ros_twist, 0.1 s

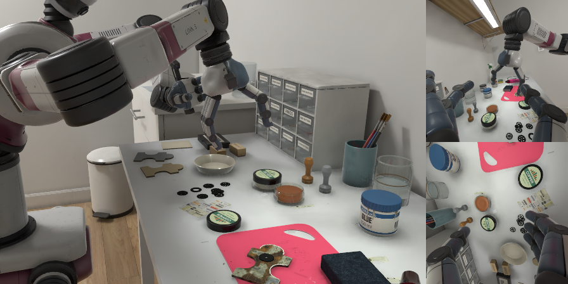R 595 -380 906, 30 -10 -95, -95 7 -31, 99, tips 0 -59 145, 23 58 146, 0 57 147, -23 57 147. L 574 -196 959, 24 -94 25, -93 -29 -23, 84, tips 0 52 145, 23 -102 129, 0 -50 147, -23 -102 129. Camera 298 -1119 1128, 29 91 -30, 95 -31 0

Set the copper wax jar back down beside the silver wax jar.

finished: true
